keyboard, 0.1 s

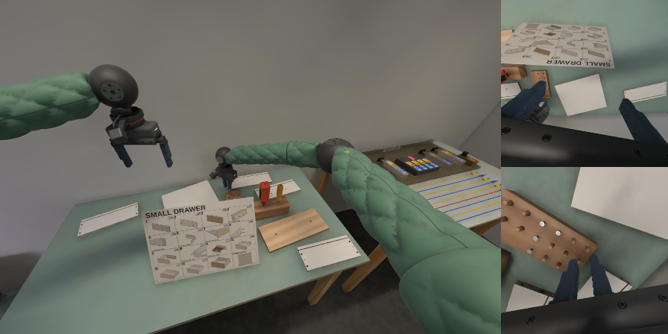R -126 707 709, 0 100 -1, -87 0 49, 19. L -299 315 413, 0 100 0, -100 0 -1, 110. Base. Camera 801, 0 63 78, 100 0 0

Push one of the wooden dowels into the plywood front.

R> f6 w1
